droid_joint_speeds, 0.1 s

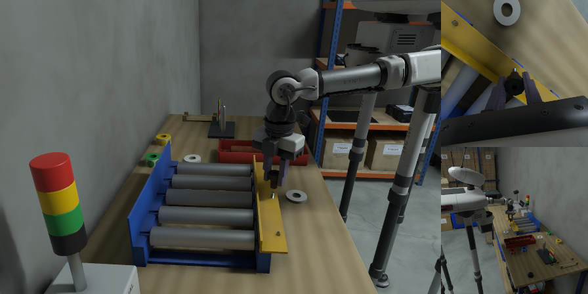R joints -95 107 96 99 73 82 -49, 603 367 116, 0 -1 -100, -73 68 -1, 29. Torso joints 646. Base. Camera 773 1018 500, -5 -91 -42, -100 5 1

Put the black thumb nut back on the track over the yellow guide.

[0.01, 0.00, 0.01, 0.00, 0.00, -0.01, -0.05, 1.00, 0.000, 0.000, 0.000, 0.00]
